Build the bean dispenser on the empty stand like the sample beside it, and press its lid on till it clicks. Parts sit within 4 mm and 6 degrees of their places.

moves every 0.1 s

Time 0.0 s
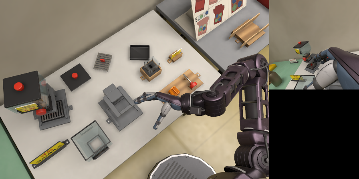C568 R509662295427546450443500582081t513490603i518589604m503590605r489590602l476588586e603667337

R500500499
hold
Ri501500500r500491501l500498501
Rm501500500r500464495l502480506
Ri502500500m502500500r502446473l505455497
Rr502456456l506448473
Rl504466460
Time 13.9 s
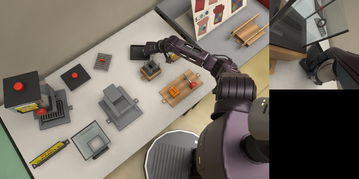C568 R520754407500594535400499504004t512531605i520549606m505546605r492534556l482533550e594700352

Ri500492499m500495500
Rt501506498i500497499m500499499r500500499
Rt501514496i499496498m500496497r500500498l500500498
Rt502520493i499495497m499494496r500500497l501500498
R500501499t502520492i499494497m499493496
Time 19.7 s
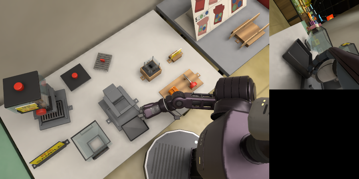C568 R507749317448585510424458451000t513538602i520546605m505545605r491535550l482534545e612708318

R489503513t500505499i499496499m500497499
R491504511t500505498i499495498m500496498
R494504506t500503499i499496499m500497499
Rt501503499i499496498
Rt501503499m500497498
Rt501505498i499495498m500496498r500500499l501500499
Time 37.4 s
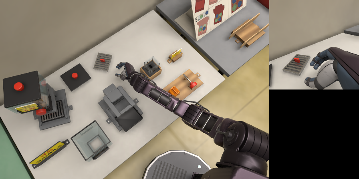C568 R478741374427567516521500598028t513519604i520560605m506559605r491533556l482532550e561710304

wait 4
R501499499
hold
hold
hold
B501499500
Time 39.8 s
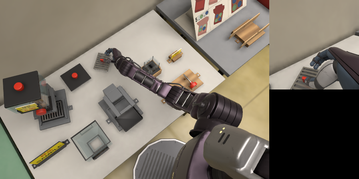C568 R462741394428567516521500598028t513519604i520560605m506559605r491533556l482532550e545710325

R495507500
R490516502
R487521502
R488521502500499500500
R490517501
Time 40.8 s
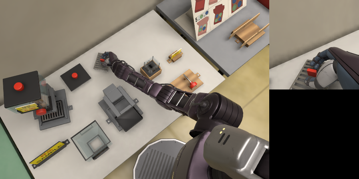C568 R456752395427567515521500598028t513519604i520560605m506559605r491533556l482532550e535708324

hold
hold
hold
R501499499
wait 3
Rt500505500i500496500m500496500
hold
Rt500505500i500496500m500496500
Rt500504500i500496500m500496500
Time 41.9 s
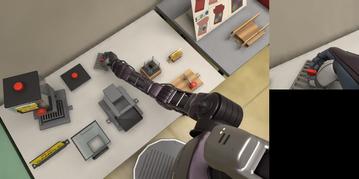C568 R456751395428567515521500598021t513523604i520557605m506556605r491533556l482532550e535708324

Rt500504500i500496500m500496500
Rt500504500i500496500m500496500
Rt500504500i500496500m500496500
Rt500504500i500496500m500496500
Rt500504500i500496500m500495500
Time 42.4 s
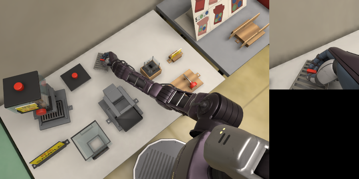C568 R456751395428567515521500598008t513529604i520550605m506550605r491533556l482532550e535708324

Rt500504500i500496500m500495500
Rt500499500i500495500m499500500
R500499499t500502499i500500499m499499499
Rt500507498i499498499m499497499r500500499l500501499
Rt501511497m500496499r500500497l500500498
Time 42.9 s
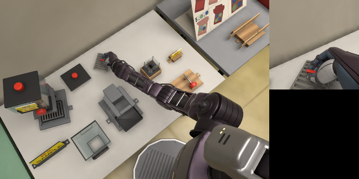C568 R456751395428567515521500598006t513530605i520548605m505548605r491533555l482533550e535708324

Rt501509497l501500498
Ri500497499m500496498l501500498
Rr500500498l501500498
Rm500495498r500500498l500500498
hold
R500497499r500500498l500500498
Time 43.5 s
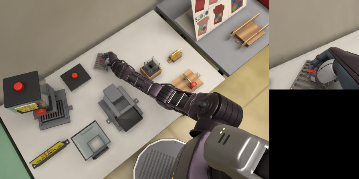C568 R456751395428567515521500598004t513531604i520548605m506547605r492533551l482533546e535708324

R500488499
R502478499
R508472499502500501500
R515471500504500501500r500501499l500501499
R523466506506500501500e530503508
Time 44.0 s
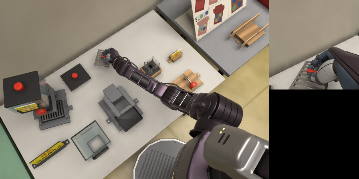C568 R459742395427566517521498598004t513531604i520548605m506547606r492533550l482533545e540709324

R529460511506500501500
R532456513505500501500
R533455510504501500500t501507498r500501499l500501499
R533455503503503500500
R534456494502504500500
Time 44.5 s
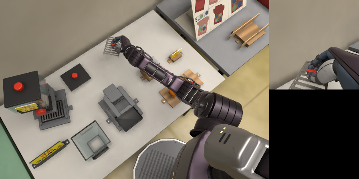C568 R475720400427564524523490597004t513531604i520548605m506547606r492535548l482535543e556709330

R535458485500505501500e530499501
R534461480498505501500
R529468478497505501500
R522476480497504500500
R512487487498503500500
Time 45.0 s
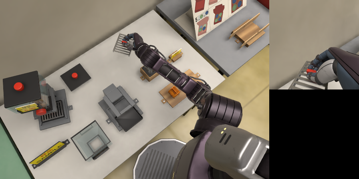C568 R490704391429565527530493595004t513530604i520548605m506547605r492535548l482535543e567709329

R504495494
R500499499
hold
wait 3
R499500499
hold
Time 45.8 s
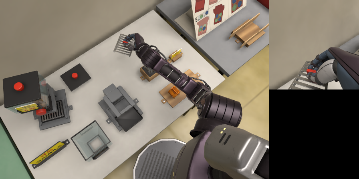C568 R490704391429565527531494595004t513530604i520548605m506547605r492535548l482535543e568709328

hold
hold
Rt500507498m499495497r500501500 B500503499
B502510495
B504520489
B507531482
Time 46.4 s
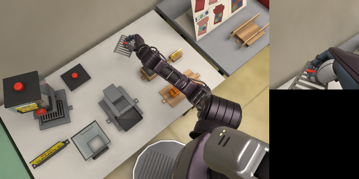C568 R490704389429565528532494594004t513530604i520548605m505546605r492536548l482535543e567709325

B509541476
B512550471
B514557467
B515563464
B516567462
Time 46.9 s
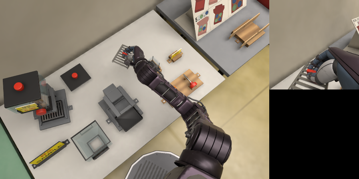C568 R489704374432565536542494591004t513530604i520548605m505546605r492536548l482535543e559709302

B517568461
B517569460
B517568461
B516566463
B514561466
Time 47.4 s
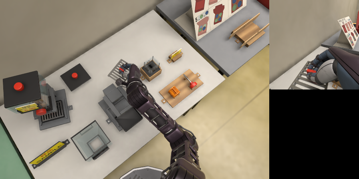C568 R486704354438565545554494584004t513530604i520548605m505546605r492536548l482535543e545709274

B512554469
B511545474
B509537479
B506527484
B503515491
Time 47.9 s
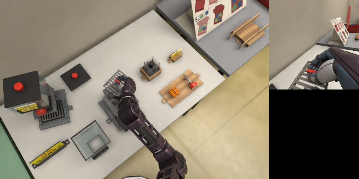C568 R482704341442565550561494579004t513530604i520548605m505546605r492536548l482535543e535709256

hold
hold
hold
hold
hold
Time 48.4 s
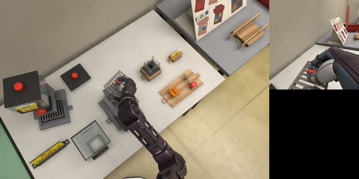C568 R483704341442565550562494578004t513530604i520548605m505546605r492536548l482535543e534709255

hold
hold
hold
R506502492500500501500m500497499
R514504483500501502500
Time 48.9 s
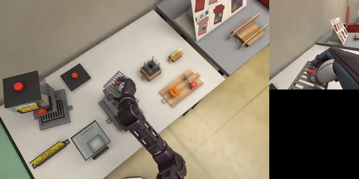C568 R483704340442564550562494578004t513530604i520548605m505546605r492536548l482535543e534709255

R525505474500502503500
R534503469500503503500e528503464
R539503465499504503500e531500459
R540503464498505503500e529497457
R535506465497506502500e523497457
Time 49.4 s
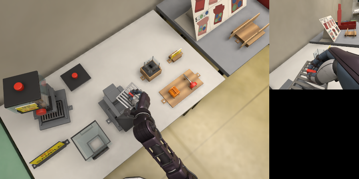C568 R499706326442562552566499575004t513530604i520548605m505547605r492536548l482535543e547710237

R529509468497506501500
R521515471496506501500
R515520473496505501500
R508529471494507501500e496502463
R501538469492508501500e499499468
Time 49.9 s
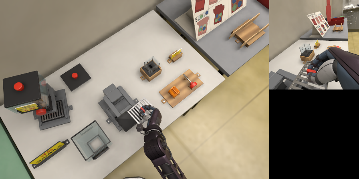C568 R509714311445564554573505568004t513530604i520548605m505547605r492536548l482535543e550710218

R493545471490510500500e501498481
R487546475490510500500e501498494
R485540482490509500500t500507498m500496497e492504499
R486531487491507500500e485508499
R490518492e487507499
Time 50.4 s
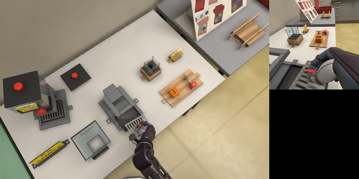C568 R505734301453572551582515555004t513530604i520548605m505547605r492536548l482535543e547711212

R495507496498502500500e494503500
hold
hold
R499500500
R496500504500499499500
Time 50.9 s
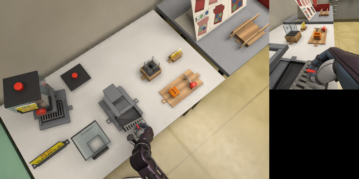C568 R504736300454573551583516553004t513530604i520548605m505547604r492536548l482535543e546712212

R490501511500497499500
R485502518501495500500
R483503521501494500500
R483503521502494500500e496502523
R483503521502494500500
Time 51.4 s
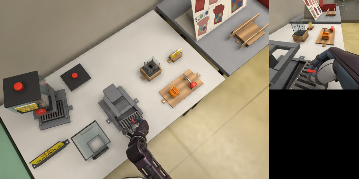C568 R498738308451573548579515559004t513530604i520548605m505547604r492536548l482535543e543714220

R485503518
R488505514500498500500
R492506508500499500500
R496507504
R498506502
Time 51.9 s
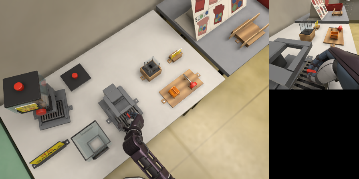C568 R493741314449572547577514562004t513530604i520548605m505547604r492536548l482535543e540715226

R497504503
R497503504501500501500
R498503503502500502500
R500505502504500503500
R502507502505500504500
